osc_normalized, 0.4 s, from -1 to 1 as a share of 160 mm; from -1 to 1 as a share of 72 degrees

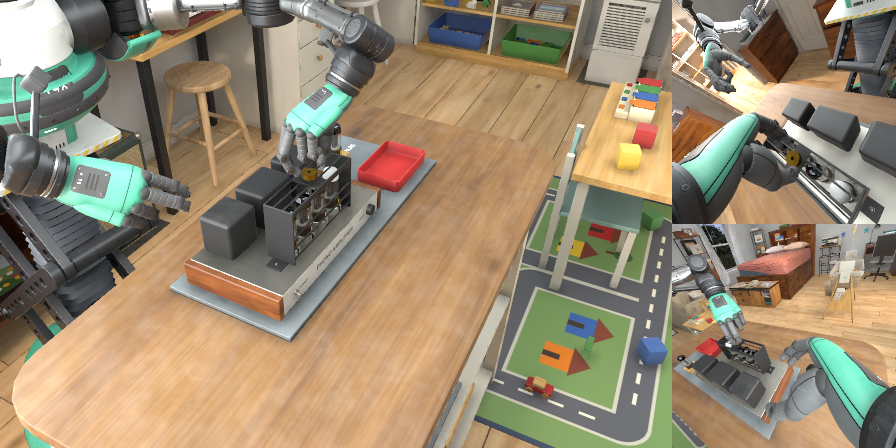R 489 -94 261, -21 68 -70, 96 30 0, 69, tips 15 5 124, 24 89 126, 6 89 125, -10 40 66, -22 39 59. L 551 166 205, 0 -1 -100, 37 93 -1, 35, tips 15 -22 125, 24 -72 125, 7 -72 125, -10 -40 66, -22 -40 59. Base. Camera 1110 -512 738, -48 64 -60, 81 59 0

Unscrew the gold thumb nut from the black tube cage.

[0.000, 0.000, 0.000, 0.000, 0.000, 0.000, -0.44, 0.000, 0.000, 0.000, 0.000, 0.000, 0.000, 0.000, 0.000, 0.000, 0.000, 0.000, 0.000, 0.000, 0.000, 0.000, 0.001, 0.000, -0.062, 0.003, -0.004, -0.002, 0.27, 0.000, 0.000, 0.000, 0.000, 0.000, 0.000, 0.000, 0.000, 0.000, 0.000, 0.000, 0.000, 0.000, 0.000, 0.000, 0.000, 0.000, 0.000]
